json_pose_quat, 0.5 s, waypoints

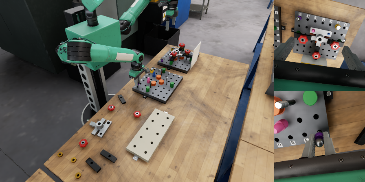R 454 -15 65, 0 0 -100, 12 -99 0, 19. L 386 454 285, 0 -1 -100, -18 98 -1, 110. Base. Camera 1070 -683 824, -50 54 -67, 75 66 -4
{"right": {"position": [0.454, -0.015, 0.065], "rotation": [0.001, -0.998, -0.061, -0.002], "gripper": 0.019}, "left": {"position": [0.386, 0.454, 0.285], "rotation": [0.002, 0.090, -0.996, 0.003], "gripper": 0.110}, "base": [0.000, 0.000, 0.000]}

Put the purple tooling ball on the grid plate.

{"right": {"position": [0.454, -0.016, 0.064], "rotation": [-0.001, -0.998, -0.061, 0.000], "gripper": 0.000}, "left": {"position": [0.386, 0.453, 0.286]}, "base": [0.000, 0.001, 0.001]}
